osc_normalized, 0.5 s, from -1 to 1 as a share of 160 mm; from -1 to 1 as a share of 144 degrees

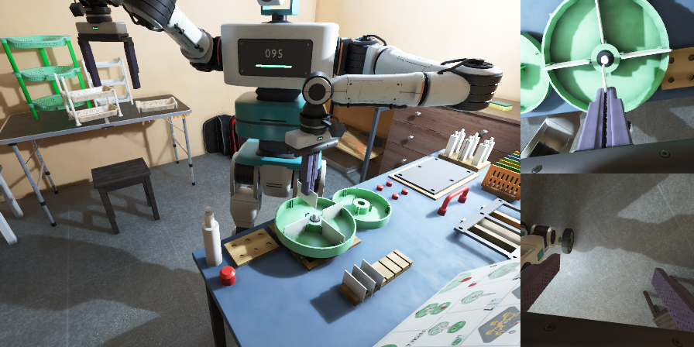R 183 -487 341, 0 0 -100, 0 -100 0, 128. L 328 127 128, 0 1 -100, 69 -72 0, 2. Base. Camera 927 127 517, -85 -18 -50, -21 98 0

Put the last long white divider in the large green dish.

[0.000, 0.000, 0.000, 0.000, 0.000, 0.000, -1.00, -0.071, -0.084, -0.108, 0.000, 0.000, 0.000, 1.00, 0.000, 0.000, 0.000]
